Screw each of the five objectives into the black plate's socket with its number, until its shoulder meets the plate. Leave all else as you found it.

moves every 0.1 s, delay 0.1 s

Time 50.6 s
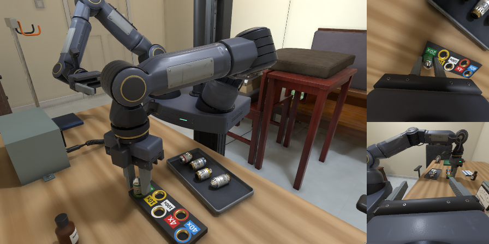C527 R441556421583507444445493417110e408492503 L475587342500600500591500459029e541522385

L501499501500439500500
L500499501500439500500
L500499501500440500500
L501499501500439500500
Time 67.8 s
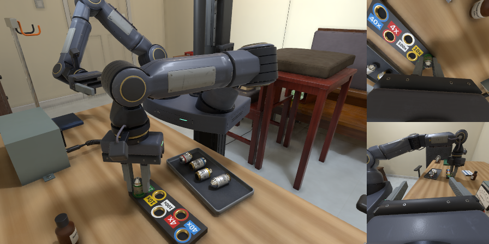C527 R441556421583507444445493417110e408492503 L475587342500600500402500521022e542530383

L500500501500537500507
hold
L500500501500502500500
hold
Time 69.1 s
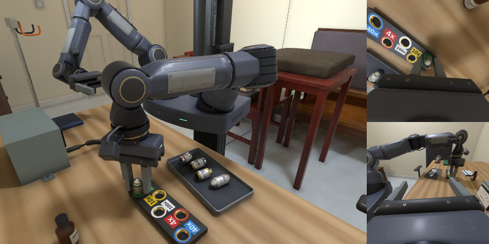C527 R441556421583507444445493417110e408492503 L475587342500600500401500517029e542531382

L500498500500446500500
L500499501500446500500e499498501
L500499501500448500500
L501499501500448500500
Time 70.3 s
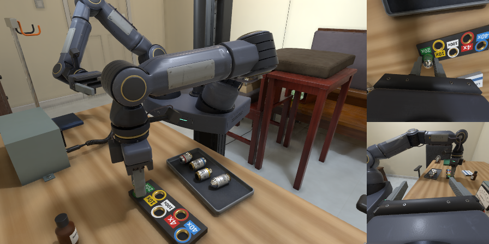C527 R441556421583507444445493417110e408492503 L475587342500600500539500408027e541524384

hold
hold
L501499501500504500494e500505498
L501499501500524500500
L501499501499546500500
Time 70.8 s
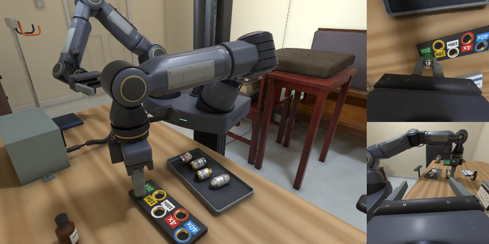C527 R441556421583507444445493417110e408492503 L475587342500600500537500407022e541525384

L501499501499558500500
L501499501500559500500
L500499501500561500500
L500499501500560500500
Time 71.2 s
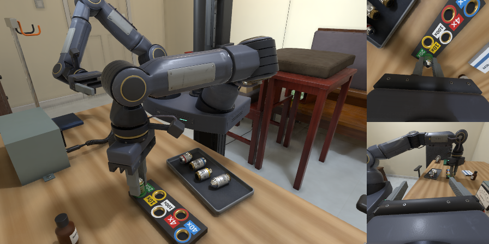C527 R441556421583507444445493417110e408492503 L475587342500600500463500407022e542527383

L500499501500560500500
L500499501500561500500
L500499501500561500500
L500499501500558500500
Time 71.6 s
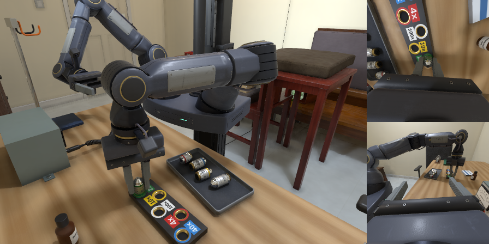C527 R441556421583507444445493417110e408492503 L475587342500600500405500470022e542529383

L500499501500547500500
L500499501500533500500
L500499501500526500500
L500499501500524501500
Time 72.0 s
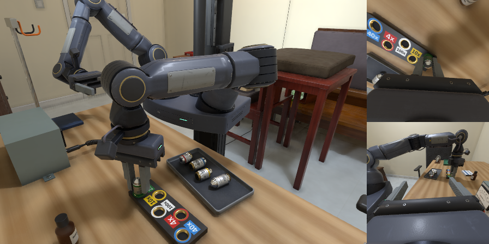C527 R441556421583507444445493417110e408492503 L475587342500600500407500537022e542531382

L500499501500524501500
L500499501500522500500
L500499501500514500500
L500499501500506500500
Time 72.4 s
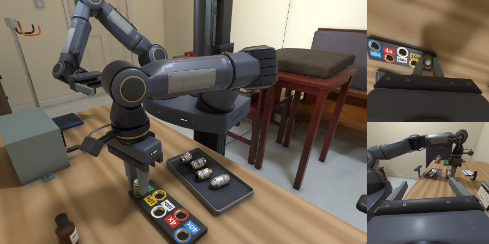C527 R441556421583507444444493417110e408492503 L475587342500600501424500565022e542531382

hold
hold
L500499501500500500512
hold
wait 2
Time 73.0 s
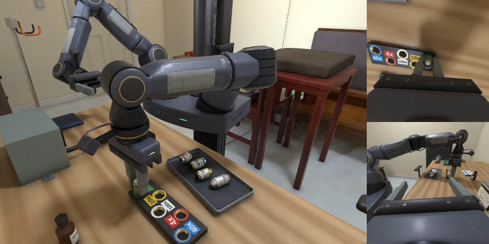C527 R441556421583507444445493417110e408492503 L475587342500600501427500569022e542531382

hold
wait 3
L501495501
L501490501
L502482502499501501500e504496502
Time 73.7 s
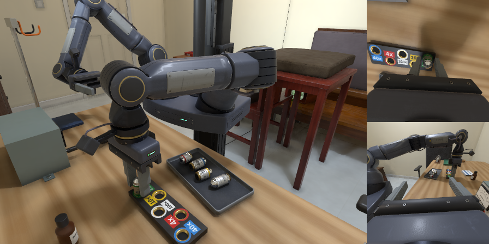C527 R441556421583507444445493417110e408492503 L475586342500600501427500569034e542531382

L505476504498501503500
L513476510496502505500
L521481516494504508497
L531489523491506512500
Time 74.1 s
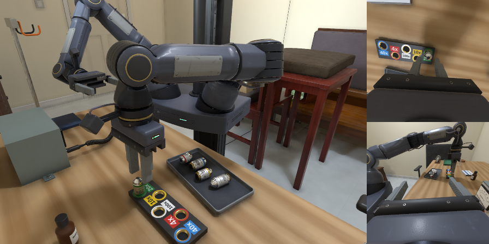C527 R441556421583507444445493417110e408492503 L478578344496600498429499570034e548527383

L539495529489507515500
L542498532488508516500e583498532
L540499532488508516497e577505538
L537500530488507514500
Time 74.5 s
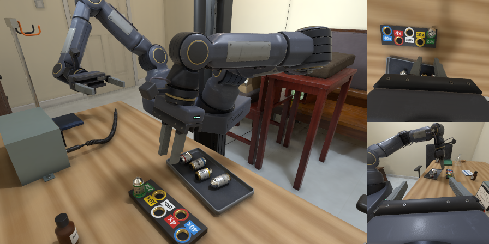C527 R441556422583507444445493417110e408492503 L493575355476596483436498577031e580523393

L532500525489506512500
L522500518493505508500
L515500512496503505500
L506499506498501502500
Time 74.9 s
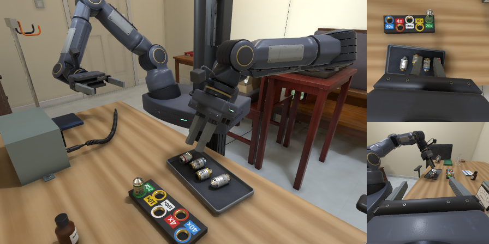C527 R441556422583507444445493417110e408492503 L506575365458586472444499583028e604526409

L502499502
hold
hold
L500503501
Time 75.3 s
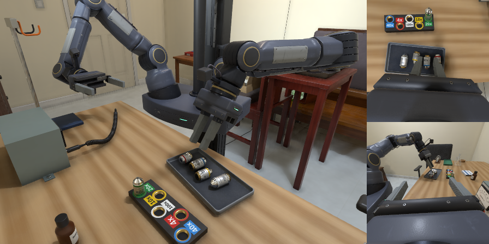C527 R441556421583507444445493417110e408492503 L508575366456585471444500583028e607527412

L500508501
L500515501
L500520500500499501500
L500523500
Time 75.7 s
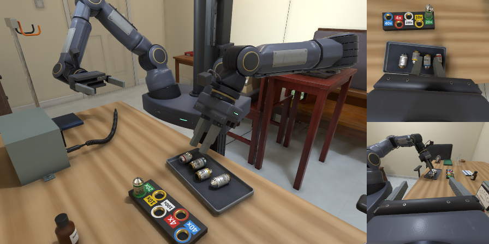C527 R441556421583507444445493417110e408492503 L508579366456585471444500583028e607529411

L501522501500499500500
L501516501
L500511501
L500507501e501507498
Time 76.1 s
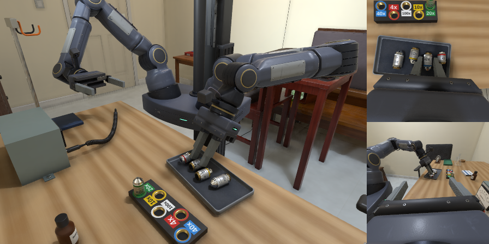C527 R441556421583507444444493417110e408492503 L508588366456585470443499582028e607533410

L500504501
hold
hold
hold
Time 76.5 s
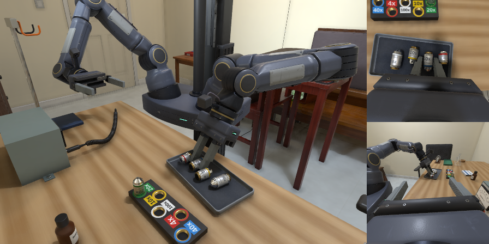C527 R441556421583507444445493417110e408492503 L508590366456585470443499582028e607534409

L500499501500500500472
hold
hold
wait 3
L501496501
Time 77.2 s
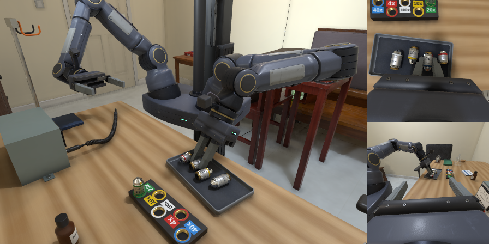C527 R441556421583507444445493417110e408492503 L508590366456585471443499582022e607534409

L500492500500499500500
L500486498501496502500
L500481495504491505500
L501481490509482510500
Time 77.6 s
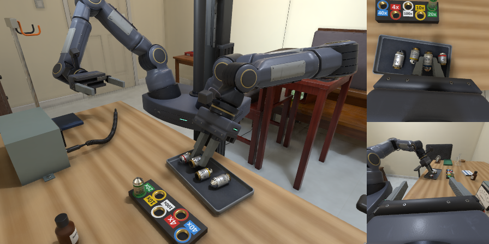C527 R441556421583507444445493417110e408492503 L508586365456585470440497580023e607533410

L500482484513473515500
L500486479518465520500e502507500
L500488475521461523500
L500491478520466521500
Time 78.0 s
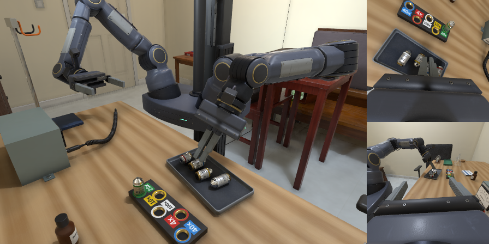C527 R441556421583507444445493417110e408492503 L508580358450580468417466545000e608532411

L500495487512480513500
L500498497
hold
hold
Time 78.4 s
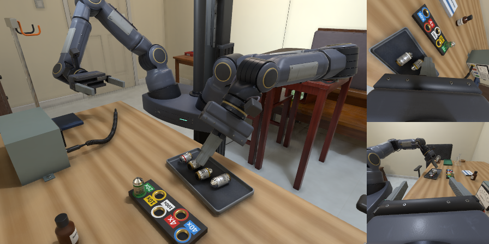C527 R441556421583507444445493417110e408492503 L508578353445577467416448517000e608535411

L500497501501498501527
L500494502503495502500
L500491504508488505500
L500491507514479508500
L499494510520470512500
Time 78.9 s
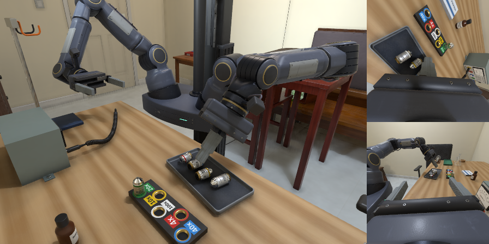C527 R441556421583507444445493417110e408492503 L508576353445577467417444507000e608532411

L499497511525462516500
L499498512528458518500
L499499512528457519500
L500499512528456519500
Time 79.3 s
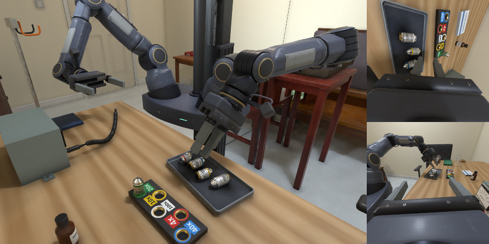C527 R441556421583507444445493417110e408492503 L508575357447577465442437448027e608524415

L500499513528456519500
L499499513528457519500
L499499512526458519503e491475511
L500499511524461518500e490476511
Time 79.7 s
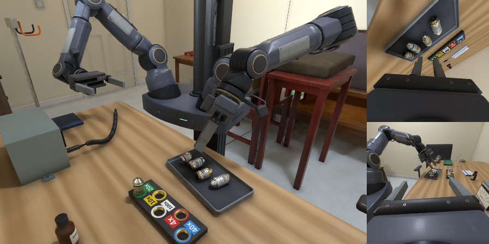C527 R441556421583507444445493417110e408492503 L507575362449578464506461408027e605511420

L500499509521466516500
L499499507515476511500
L500499505509485507500
L500499503504493503500
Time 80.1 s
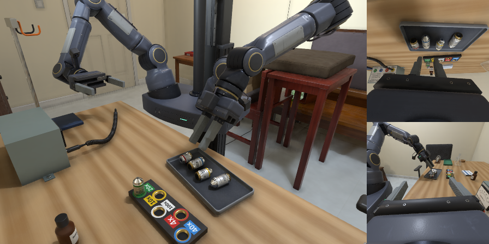C527 R441556421583507444445493417110e408492503 L507575366450578462555495417030e601502424

hold
hold
hold
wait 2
L500503501
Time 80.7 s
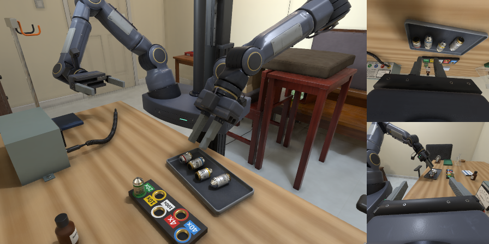C527 R441556421583507444445493417110e408492503 L507575366450578462561500420030e600500425

L500508501
L500515501
L500520501
L501522501
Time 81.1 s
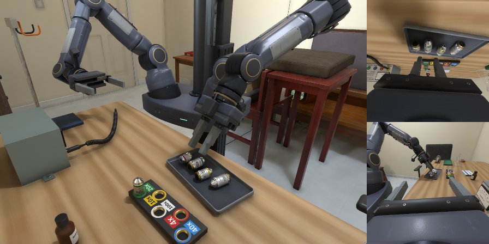C527 R441556421583507444444493417110e408492503 L507580366450578462560500420030e599501423

L501521502500501500500
L500517502
L500512501
L500507500
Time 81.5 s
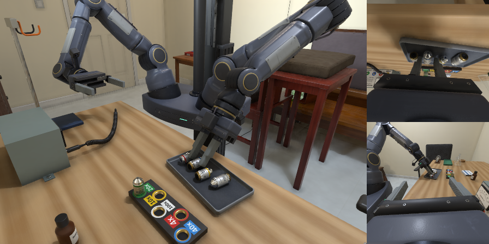C527 R441556421583507444444493417110e408492503 L507588366450578463560500420030e597502419

L500504500
hold
hold
hold
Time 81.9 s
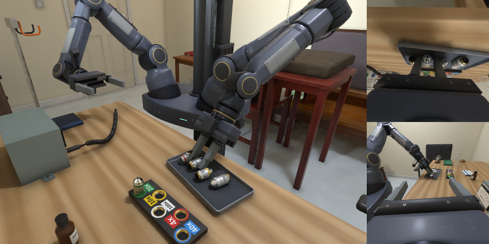C527 R441556421583507444445493417110e408492503 L507590366450578462560500420030e596503418

L501499501500500500470
hold
L500499501
hold
hold
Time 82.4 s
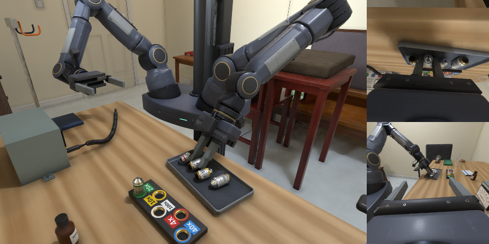C527 R441556421583507444445493417110e408492503 L507590366450578463560500420022e597503418

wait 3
L500496501
L500492501
L500486499497503498500
L500481495493507495500
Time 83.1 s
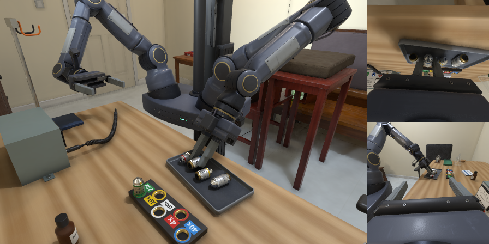C527 R441556421583507444445493417110e408492503 L507588366450578463559500420022e597502419

L499480489486515489500
L498482484480522484500
L497485479475528479500
L497487476472532475500
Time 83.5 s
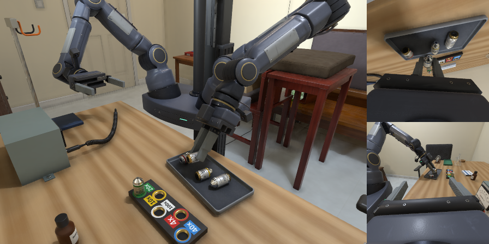C527 R441556421583507444445493417110e408492503 L507580360454577457535471411022e596501420

L497489474471533472500
L497489474471534470500e489501488
L497488474472534468500e488501488
L497488475474533468500e487499490
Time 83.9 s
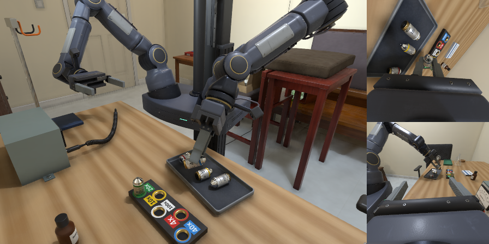C527 R441556421583507444444493417110e408492503 L505576349461574446472434430022e591500416

L497490475475532466500e485498489
L497492475476531465500e484500488
L497494474476531464500e484501487
L497497475478530464500e484502487
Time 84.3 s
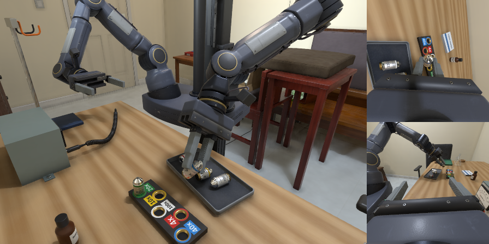C527 R441556421583507444444493417110e408492503 L503572338470570435418446481022e585500411

L497499478481527466500e485502487
L498500480483523469500e486503488
L499499486488516478500
L499499493493509487500
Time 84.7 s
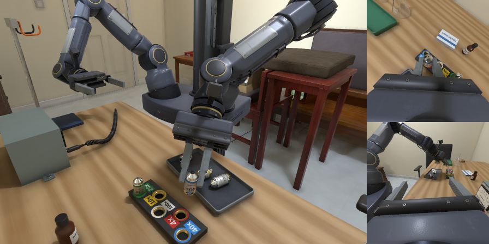C527 R441556421583507444444493417110e408492503 L502573328476564427403491524022e579501406

L500499498497504494500
L500499500499501498500
hold
hold
L500501498500500500500
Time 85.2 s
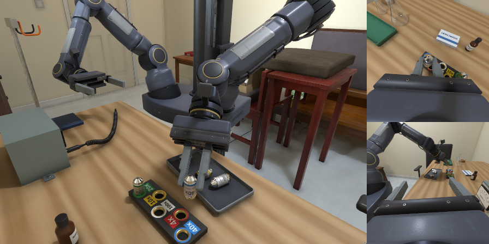C527 R441556421583507444445493417110e408492503 L502572327477563426405500530022e577501405

L498504495
L496509489
L495513484
L494516481
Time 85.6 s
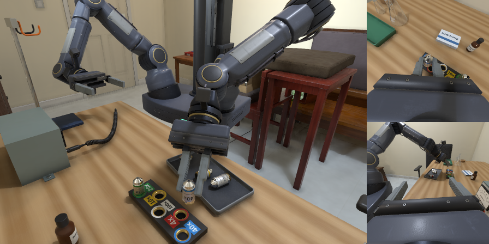C527 R441556421583507444444493417110e408492503 L501575324477563426405500530022e576503402

L494516482e495522483
L495514486
L498510492
L499508497
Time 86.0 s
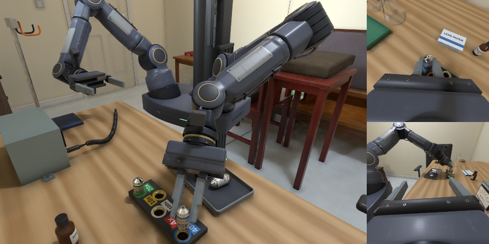C527 R441556421583507444444493417110e408492503 L499582316477563426405500530022e574511396

L500505499
L500503501
hold
hold
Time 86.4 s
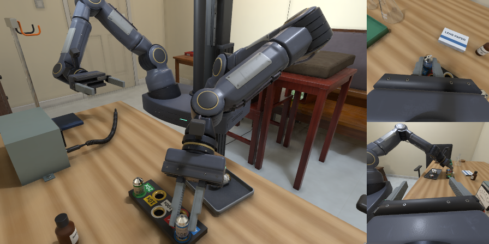C527 R441556422583507444445493417110e408492503 L498584315477563426405500530022e573514394

L500499501
hold
hold
hold
L500499501500500500510
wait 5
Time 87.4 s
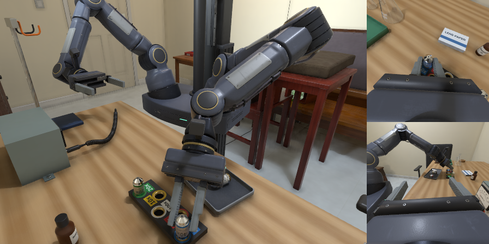C527 R441556421583507444445493417110e408492503 L498584315477563426405500530032e573514394

hold
L501500501502500500500
L501501501505499500500
L501501500511497499500
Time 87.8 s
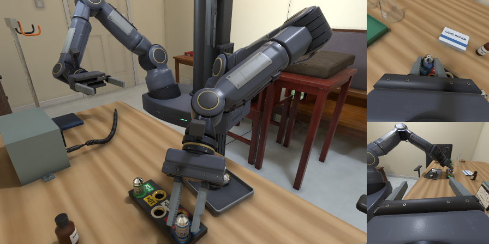C527 R441556421583507444445493417110e408492503 L498585315477565427404499530032e573513394

L500501500517495499500
L500500501522494499500e488507492
L500500502526493498500
L500501503528491497500
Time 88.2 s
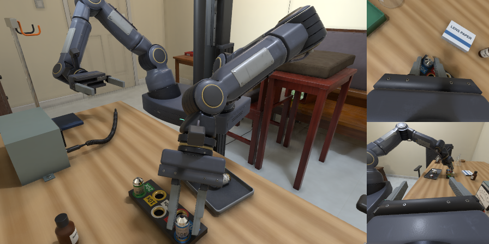C527 R441556421583507444444493417110e408492503 L499585315483582445402494521032e569513393

L499501503527489497500
L499501503524483500500
L500501503520475502500
L501500502515465504500
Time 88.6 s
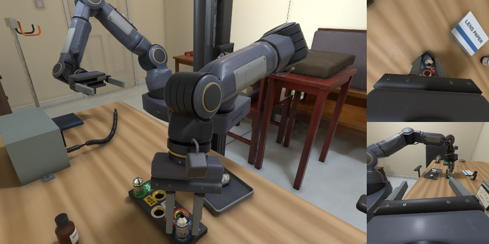C527 R441556421583507444444493417110e408492503 L498586316492597477400492497032e558521387

L501499501510456505500
L501499501507450505500
L500499501505447505500
L500500501505446505500
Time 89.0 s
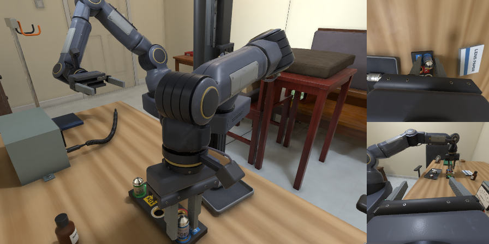C527 R441556421583507444444493417110e408492503 L498586316496599488423490437032e550524385

L500499501505446505500
L501499501505446504500
L501499501504445503500
L500500501504445502500
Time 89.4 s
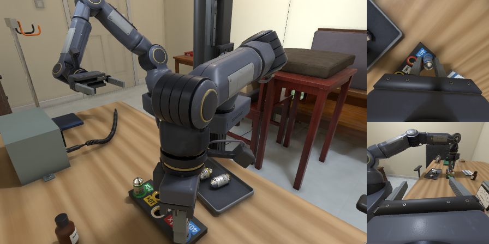C527 R441556421583507444444493417110e408492503 L499586316498600493492493401032e545525384

L500500501504446501500
L500499501504451501500
L501499501503456500500
L500499501502467500500
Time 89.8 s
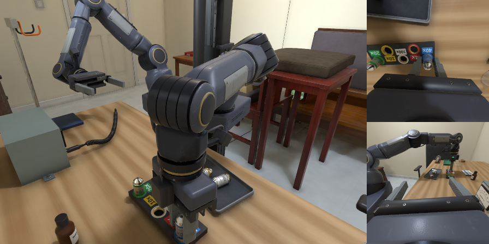C527 R441556421583507444445493417110e408492503 L499586316499600498562499422032e541526384

L500499501501479500500
L501499501501490500500
hold
hold
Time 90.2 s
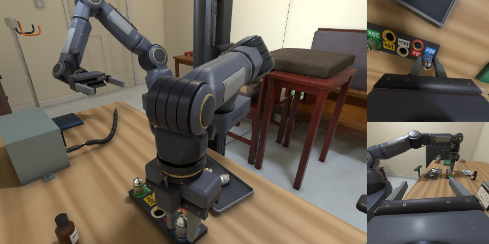C527 R441556421583507444445493417110e408492503 L499587316500600500581500441032e538527384

hold
L500499501500500500487
hold
hold
hold
